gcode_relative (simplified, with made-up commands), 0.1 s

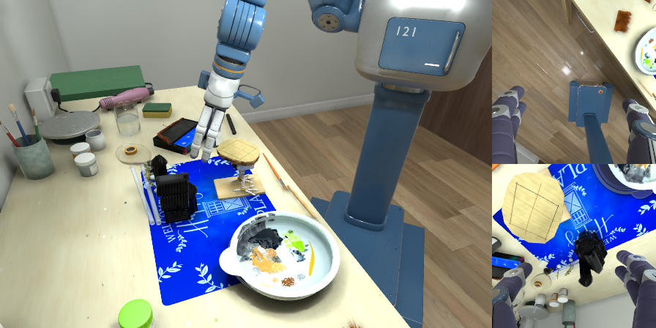R 544 -360 184, 8 -29 -95, 96 29 -1, 113, tips 0 -66 145, 12 65 147, -12 64 147. L 547 224 362, 0 0 -100, 0 -100 0, 126, tips 0 75 145, 12 -74 147, -12 -74 147. Camera 1050 -40 521, -75 -35 -56, -42 91 1

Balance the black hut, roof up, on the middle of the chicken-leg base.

T1 G91 G1 X10.1 Y-7.8 Z-3.7 A0.5 B0.3 C5.8 S113.5
